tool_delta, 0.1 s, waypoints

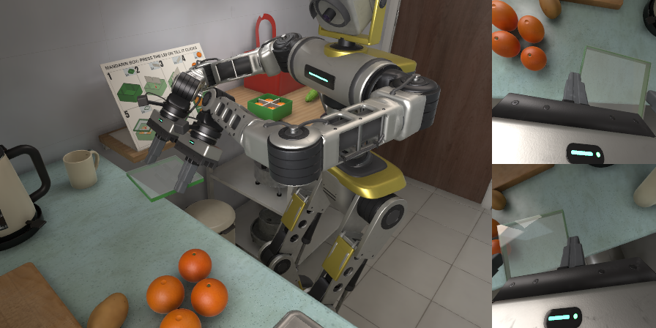R -246 476 813, -47 82 -34, -61 -2 79, 0. L -149 477 691, -42 82 -39, -64 3 76, 0. Base. Camera 632, 0 51 86, 100 0 0

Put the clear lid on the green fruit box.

R499490499504500498500 L499508498497500499500 B499500498
